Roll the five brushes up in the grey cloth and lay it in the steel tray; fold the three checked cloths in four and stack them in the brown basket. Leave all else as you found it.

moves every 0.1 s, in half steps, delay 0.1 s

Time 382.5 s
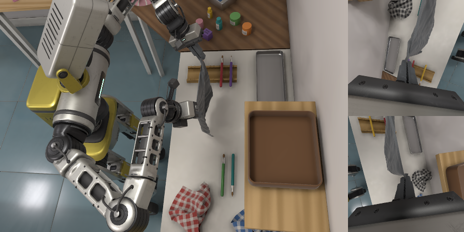C561 R482733367547583530588453491001e441694280 L488733425544587479412547508002e436696502

L499500502
hold
hold
hold
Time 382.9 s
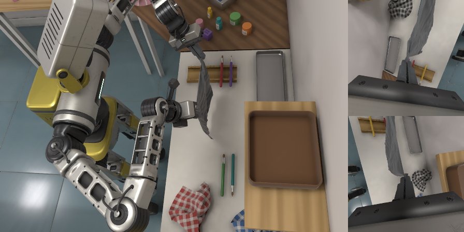C561 R482733367547583530588453491001e441694280 L488733425544587479412547509002e436696502

R503500499 L504500500
R521502496 L522502499
R545504494e504500505 L546504497
R574506492e510502511 L573506494498500499500
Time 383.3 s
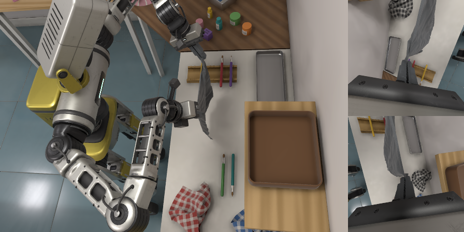C561 R484733367547583530588453491001e441694281 L490733425544587479412547509002e437697502

R591506491498500499500 L593508492
R592512489 L593512492
R579522491 L577520494500500500500
R537542496500498500500 L536542498
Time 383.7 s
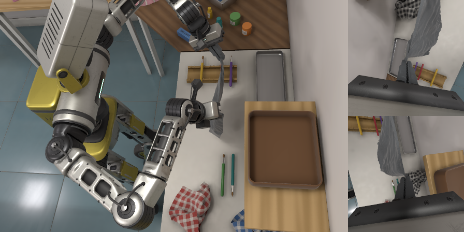C561 R504735365547583529588454491001e446697286 L510735423544587478412547508002e447698494

R493564500 L495564501502500501500e498516503
R467574501501500503500 L466574506501500503500e483516518
R455576502e495522493 L455576506500500504500e480524518
R451574504500500504500e491528488 L450574506500500504500e480526518
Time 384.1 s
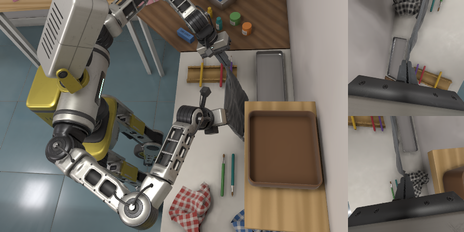C561 R502749365545584530589455492001e445703284 L508749424542588478411545509002e445702497

R449568505501500505500e492534490 L450570506501500505500e488514509
R450562503500500507500e494518494 L450562506501500505500e483520513
R450554503500500507500e492526493 L450554506500500507500
R451550504500500507500 L450552506500500507500
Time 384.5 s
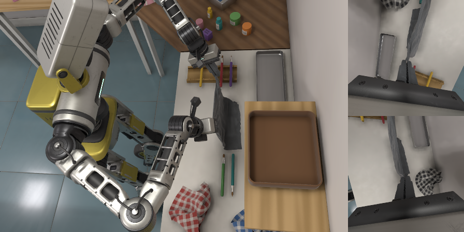C561 R493762366542586530591458492001e444707282 L498762424539589479410542509002e442705499

R451550504500500507500 L452550507501500505500
R450550503500500507500 L450550506500500507500
R450550503500500507500 L450550506500500507500
R454548503500500507500 L453548505502500508500
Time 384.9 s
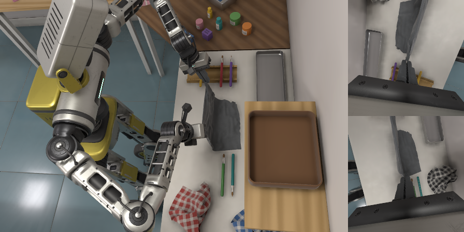C561 R482773367537587531593463492001e442714281 L488773425535591479408537509002e438709501

R457546503500500507500 L456546504502500508500
R459544504500500507500 L460544505502500508500
R459544504500500507500 L460544505501500510500
R460542505499500509500 L460542505501500510500
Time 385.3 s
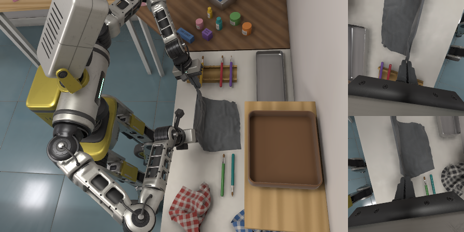C561 R472783368533589531594468491001e440720281 L478783426529593480406532509002e436713502

R461542503501500510500 L462542506500500507500
R464540502502500508500e495518501 L462540506500500507500
R464538502500500507500 L465538505502500508500
R466536503500500507500 L467536504502500508500
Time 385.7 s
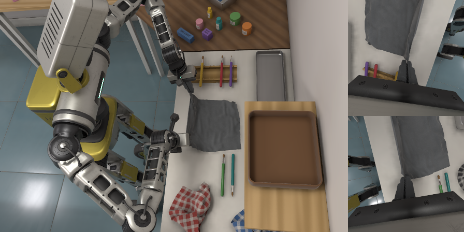C561 R464792369527591532596474491001e439726282 L469792427523595480404526509002e435716503

R468534502500500507500 L470534503500500507500
R471534502500500507500 L470532503501500505500
R471532502500500507500 L472532504501500505500
R477526500 L477526503500500504500
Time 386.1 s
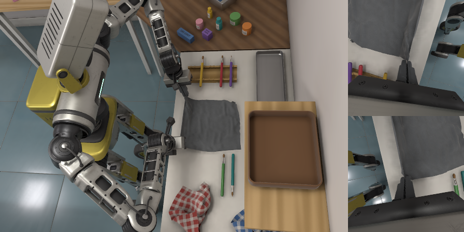C561 R457800369522592532597479491001e438730282 L462800428518596481403520509002e434719502

R484518500500500504500 L483518502500500504500
R491508499 L492510502
R497502501
hold
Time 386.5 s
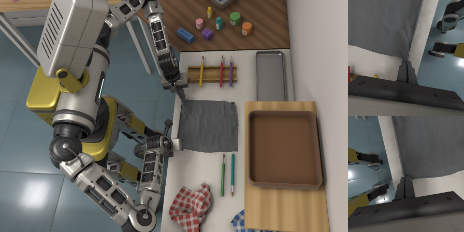C561 R453804370519593532598483491001e437733283 L459804428516597480402518509002e433721502

hold
R499500497 L500500500
R498502499 L497502501e505494499
R496504500 L495504501502500501500e505496499
R494506499501500503500 L494504503501500503500
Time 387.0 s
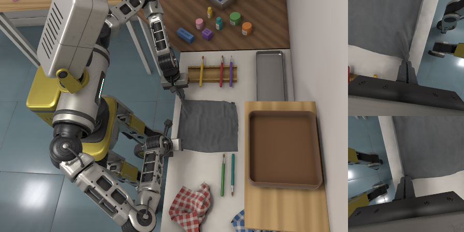C561 R453804370519593532598483491001e437733283 L458805428515597481402518510002e434720502

R489506498 L491506504501500503500
R489508498501502503500 L491508504502500504500
R491508499 L492506502
R494506499499500502500 L494506503501500503500
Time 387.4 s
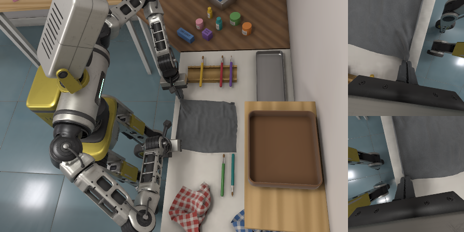C561 R451806370518593533598484490001e436735283 L457806429513597481402515510002e434721502

R494504499499500502500 L494504503
L496504502
R497502498499500502500
hold
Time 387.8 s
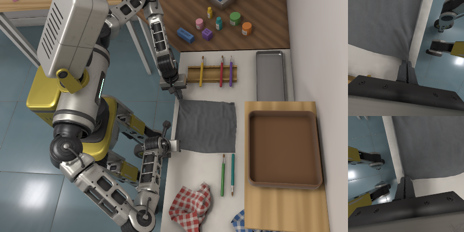C561 R450807370518593533598485490001e436735283 L456807429512597481402514510002e434721502

hold
R501500498499500502512 L499500502502500501511
hold
hold
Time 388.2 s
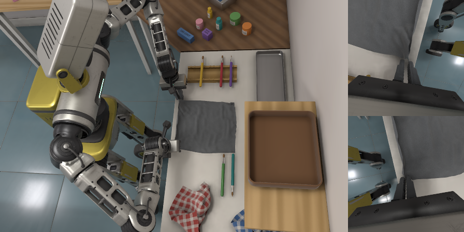C561 R450807370517593532599486490013e436735283 L455807429512598482401514510013e434721502

R500500500
R500500500501500498513 L500500500500500500513
hold
hold
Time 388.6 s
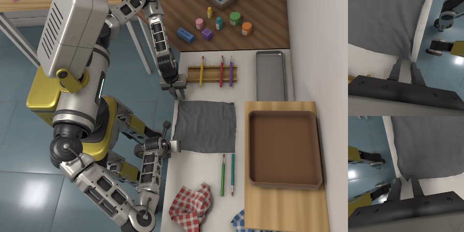C561 R450807369517593533598485490026e436735283 L455807429512598482401514510026e434721502

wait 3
R499498497 L501498503
R499496495 L501496505
R499494490 L500494507
R498492487 L501492510
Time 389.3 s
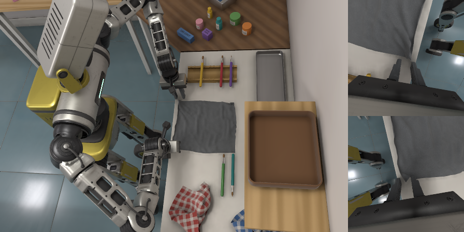C561 R450806368517593533598485490026e435734282 L455806430512598482401514510026e433720503

R501490482 L504488516
R504484477 L506484522
R512478472 L508476526
R517472471 L512470530
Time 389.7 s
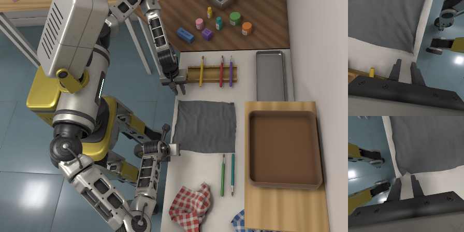C561 R450804364517593533598485490026e433732279 L456803434512598482401514510026e430718505

R530470469499500502500 L519466534
R540470468 L524466535
R548474465495502501500e504460489 L528468535502500501500
R551480467492502502500 L529476533505498503503
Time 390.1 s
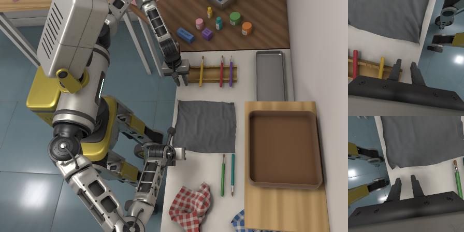C561 R457797357516593532599486490026e431724274 L461796441512598482401514510026e424713509

R555490469489502503500 L530488529507498504500
R557498470489502503500 L529496526507500504500
R557504470487502502500 L528502523506500506500
R554508471486502504500 L528504523506498506500
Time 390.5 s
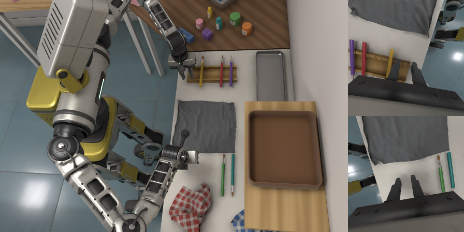C561 R469795350515596524599487490026e434719274 L467793447509599486401510510029e423711509

R556508472486502504500 L528506523507498504500
R556508472485502503500 L528506523509500505503
R556506472485502503500 L528504523509500505500
R556506472486502504500e526490527 L529504522507500504500
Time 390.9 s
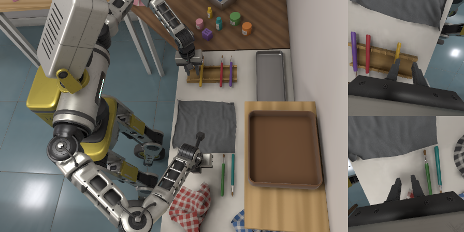C561 R481797344513598513599489490026e439718279 L473795453505600492401506510032e427711508

R556506472487504502500 L526506522507500504500
R552506475487502502500 L525506521507500504500
R543506479489502503500 L520504517507498504500
R535504483490502501500 L518502513505498503503
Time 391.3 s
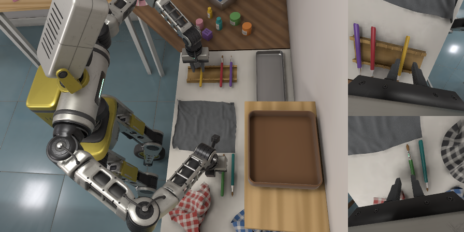C561 R493798339510599504599490489026e444716284 L479796457501600497400502510032e431712506

R524504486 L513502510503500502500
R514502492496500500500 L508502507
R506500497
R503500499
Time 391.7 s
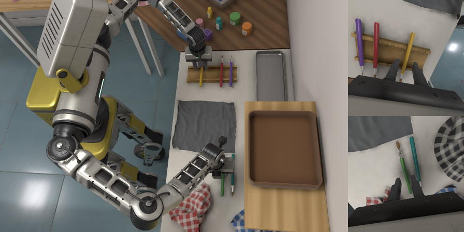C561 R498799336510600499599490489026e447717288 L481796459500600499400500509035e433712504

L500500500
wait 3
R500504500 L500504500502500501500
R500508500 L500506500
R500512500 L500512500
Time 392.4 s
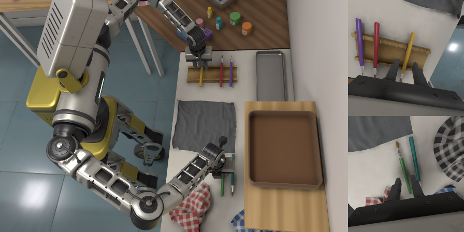C561 R498800336510599499599490489026e447717288 L481797459500600500400500509035e433712504

R500518500 L499516502
R500524500 L499520502
R500526500 L500524500e511502493
R502524501 L500522500
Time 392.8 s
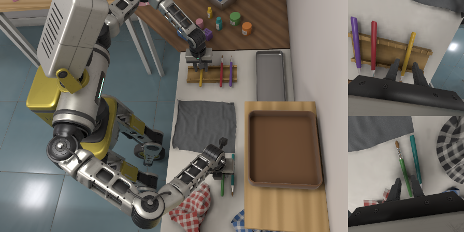C561 R498803336510600499599490489026e447719289 L481800459500600500400500509035e434713504

R502520501 L500516500
R500514500 L500512500
R500508500 L500508500502500501500
R500504500 L500504500
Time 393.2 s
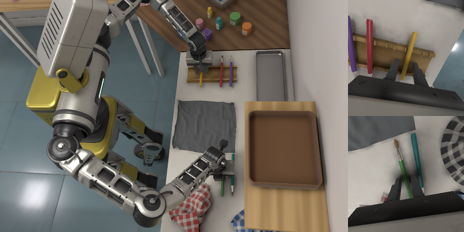C561 R498807336510600499599490489026e447722290 L481804459500600500400500509035e435714503

hold
hold
R500500500500500500497 L500500500500500500497
hold
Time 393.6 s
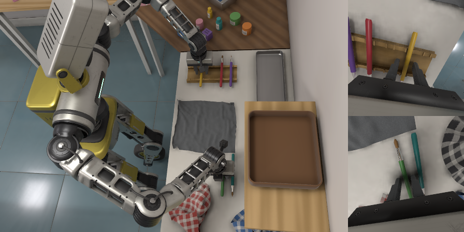C561 R498808336510599499599490489026e447722290 L481804459499600501400499509035e436714502

R500500500500500500497 L500500500500500500497
hold
R500500500500500500497 L500500500500500500497
hold
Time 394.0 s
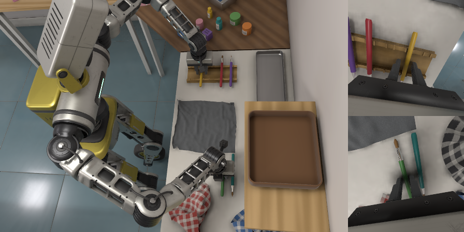C561 R498808336510600499599490489020e447722290 L481804459499600501400499509029e436714502

R500500500500500500497 L500500500500500500497
hold
R500500500500500500497 L500500500500500500497
hold
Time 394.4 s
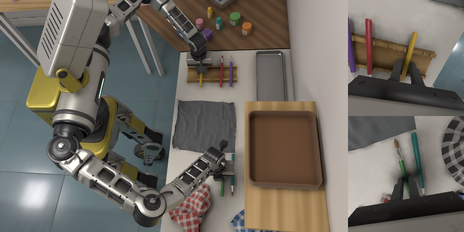C561 R498808336510600499599490489014e447722290 L481804459499600501400499509023e436714502

R500500500500500500497 L500500500500500500497
hold
L500500500500500500497
hold
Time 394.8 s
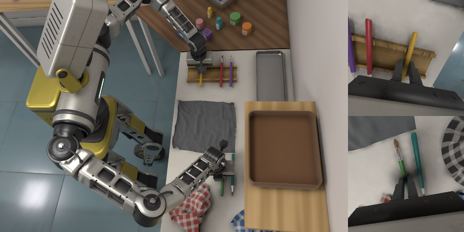C561 R498808336510599499599490489010e447722290 L481804459499600501400499509017e436714502

L500500500500500500497
hold
L500500500500500500497
hold
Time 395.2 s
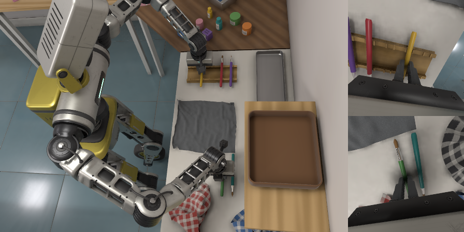C561 R498808336510599499599490489010e447722290 L481804459499600501400499509011e436714502

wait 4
R500494500 L500492500
R497488501 L498482499
R495480501 L498474492
R492478502 L498472480
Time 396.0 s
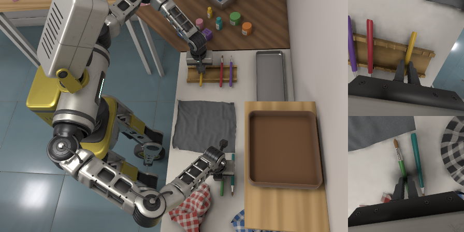C561 R498806336510600499599490489010e447721289 L481802459499600501400499509010e435713503

R488476505e497480489 L495472465
R484476504 L492474451
R477480507 L486482436
R475488511 L484492424
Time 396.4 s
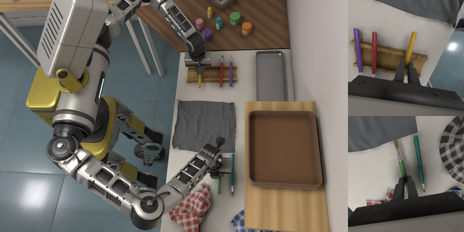C561 R495802337510599499599490489010e446718288 L480796452499600501400499509010e437713502

R473492510 L484498416
R474492508 L484502416e548510458
R473494510 L482502415e549510452
R472494512 L483502414e546514448
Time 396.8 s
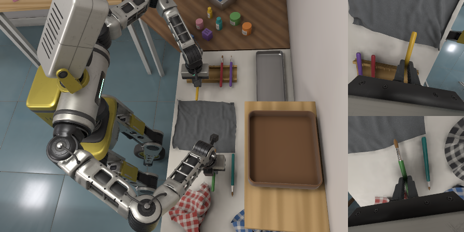C561 R489799339510599499599490489010e445717286 L476796435499600501400499509010e446715494

R472492512 L483502414e545516443
R472494509 L483502414e543518437
R472494509 L482504415e540518435
R471494511 L483506418e536516435
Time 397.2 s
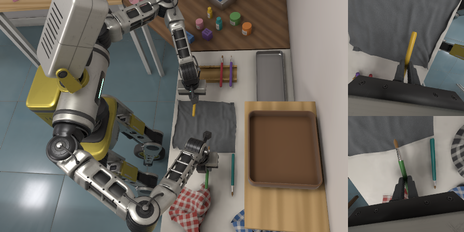C561 R483798342510599499599490489010e444716284 L472796413499600501400499509010e458719478

R465494512500500504500 L486514425498500499500
R461496512501500510500 L489524431
R462498513501498510500 L490532446
R466500510501498510500 L494534459
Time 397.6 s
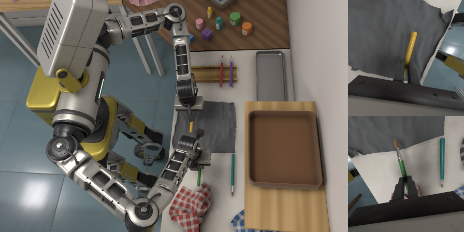C561 R476797344507600499599493489010e444716283 L470799399500600501400500509010e463723467

R470500508500498507500 L496532475498502499500
R478498506500498507500 L499528486
R487500502 L500520493
L501512498
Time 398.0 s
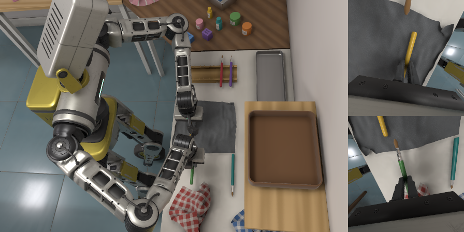C561 R469796346501600500600499490010e443716283 L469806393500600500401500510010e464728461

R497500501
hold
hold
hold
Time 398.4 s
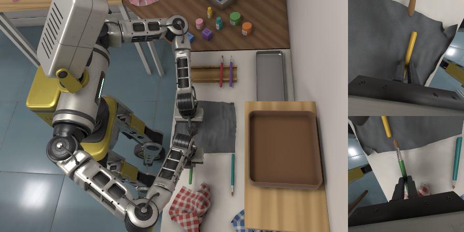C561 R469796346500600500600500491010e443716283 L469808392500600500401500510010e463729460

L500500500501500498510
hold
L498500499500500500500
hold
L500500500
hold
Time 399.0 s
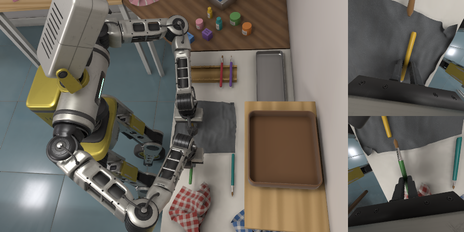C561 R469796346500600500600500491010e443716283 L469808392500600500401500510020e463729460

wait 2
L500492500
R500500504 L502482501
R500500512 L506476510
R501500519 L510472522
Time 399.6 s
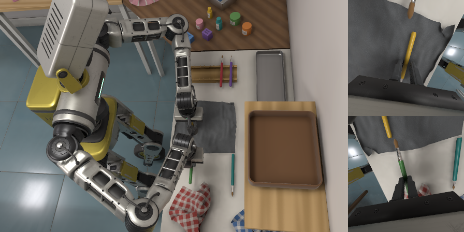C561 R469796347500600500600500491010e444716284 L469805393500600500401500510020e464728461

R502502529e517498522 L518468536
R502502536 L524466546
R503502543 L530472559e486470552
R503502550 L533478570e480468558
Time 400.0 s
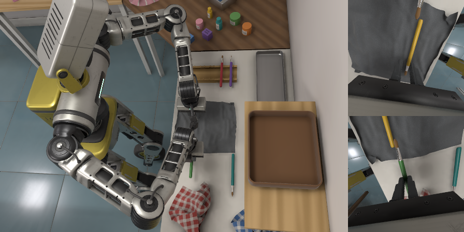C561 R469797353500600500600500491010e447717288 L473798401501600500401501510020e463723468

R504504553 L536484577
R504504553 L536486577500500500503
R504504553 L539490576
R504504553 L542494575
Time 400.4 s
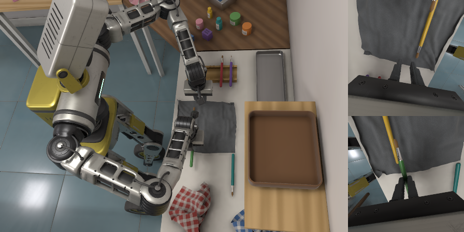C561 R470798365500600500600500491010e452719298 L481795418501600500401501510023e457717481

R504504553501500498500 L542496575
R505504551 L542498575500498500505
R505504551 L543502576
R504504553 L544504575500500500504e484490519
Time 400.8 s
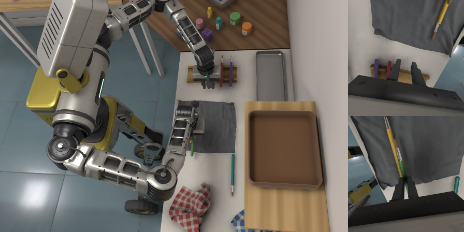C561 R471798376501600500600499490010e455721308 L490794434500600500400500509028e451715489

R505506551 L543504574
R506506550 L540504570
R505508542 L534512561
R503512534e504504537 L530516548
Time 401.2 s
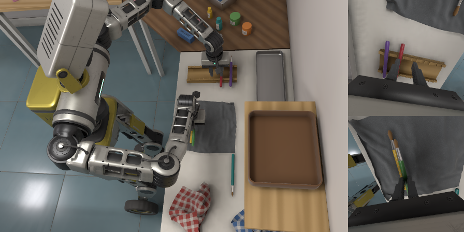C561 R472800388501600500600499490010e457724319 L499795450500600499400500510032e447714493

R503514523 L522522534
R503514515 L515528522502500501503
R500514507 L506528510
R501514503 L502524501
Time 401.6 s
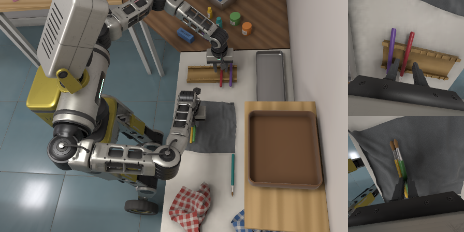C561 R472803392501600500600499490010e457725325 L504801457499600500400499510035e448716493

R500510500 L500520500
R500506500 L500514500
hold
hold
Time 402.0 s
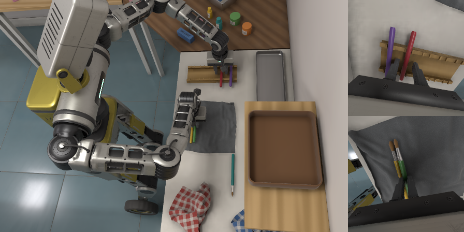C561 R472805392501600500600499490010e457726326 L504804457500600500400500510035e448718491

hold
L500500500500500500497
hold
L500500500500500500497
hold
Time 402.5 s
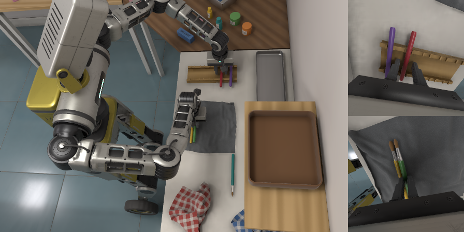C561 R472805392501600500600499490010e457727326 L504804457500600500400500510032e448718491

L500500500500500500497
hold
L500500500500500500497
hold
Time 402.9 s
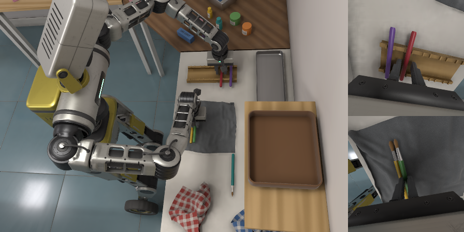C561 R472805392501600500600499490010e457726325 L504804457500600500400500510026e448718491

L500500500500500500497
hold
L500500500500500500497
hold
